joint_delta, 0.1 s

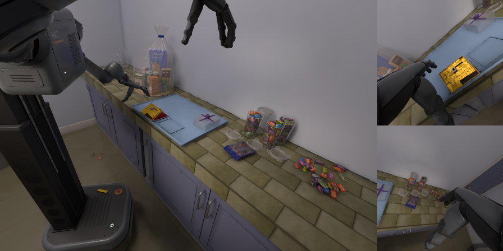R joints 81 78 -44 97 -98 88 -143, 566 -205 1291, 1 0 -100, 100 0 1, 96, tips 17 -11 123, 29 104 124, 6 105 125, -18 105 121. L joints -44 61 -20 144 -13 -69 87, 306 320 877, -1 1 -100, -84 -54 0, 96, tips 17 36 108, 32 -129 107, 6 -131 108, -20 -130 104. Torso joints 717. Base. Camera 423 -712 1345, 19 82 -54, 98 -17 8

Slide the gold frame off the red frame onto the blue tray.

Rt500500501i500500500m500499500r500500500 L497507500498492515493500t500502499i500500500m500500500r500499499 B500500500
